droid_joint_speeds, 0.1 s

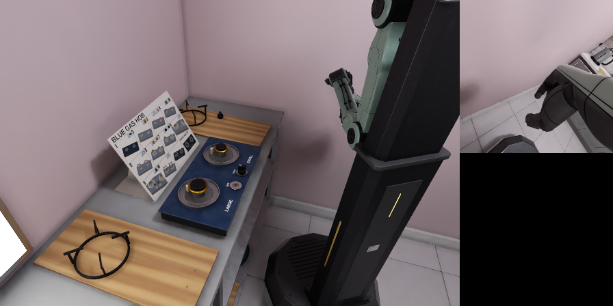R joints 13 -13 121 -38 -98 70, 371 -190 128, -1 -2 -100, -2 -100 2, 26, tips 19 25 148, 20 87 150, 8 52 90, -13 48 79. Torso joints 776. Base. Camera -690 691 865, 77 -20 -61, -25 -97 1

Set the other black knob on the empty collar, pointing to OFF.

[0.00, 0.00, 0.00, 0.00, 0.00, 0.00, 0.78, 0.000, 0.000, 0.000, 0.000, 0.000, 0.000, 0.000, 0.000, 0.000, 0.000, 0.000, 0.000, 0.000, 0.159, 0.003, 0.49]
